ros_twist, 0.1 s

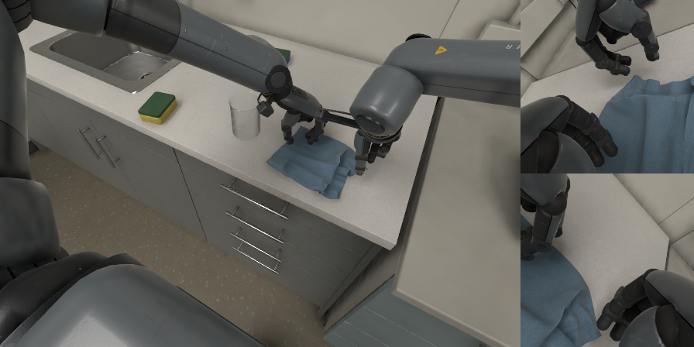R 552 35 50, -10 -13 -99, 99 0 -10, 30, tips 17 24 123, 26 70 125, 6 70 124, -13 40 67. L 561 186 39, 0 1 -100, -64 77 1, 31, tips 17 -23 124, 26 -70 125, 6 -70 124, -13 -40 67. Camera 116 38 489, 53 31 -79, 50 -87 0

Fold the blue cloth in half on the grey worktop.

right_twist: {linear: {x: 0.015, y: -0.005, z: -0.048}, angular: {x: -0.07, y: 0.04, z: 0.04}}
right_gripper: {position: 0.030}
right_thumb: {thumb_x: 0.000, thumb_y: 0.000, thumb_z: 0.000}
right_index: {index_x: 0.000, index_y: 0.000, index_z: 0.000}
right_middle: {middle_x: 0.000, middle_y: 0.000, middle_z: 0.000}
right_ring: {ring_x: 0.000, ring_y: 0.000, ring_z: 0.000}
left_twist: {linear: {x: -0.005, y: 0.002, z: -0.054}, angular: {x: 0.00, y: 0.00, z: 0.00}}
left_gripper: {position: 0.030}
left_thumb: {thumb_x: 0.000, thumb_y: 0.000, thumb_z: 0.000}
left_index: {index_x: 0.000, index_y: 0.000, index_z: 0.000}
left_middle: {middle_x: 0.000, middle_y: 0.000, middle_z: 0.000}
left_ring: {ring_x: 0.000, ring_y: 0.000, ring_z: 0.000}
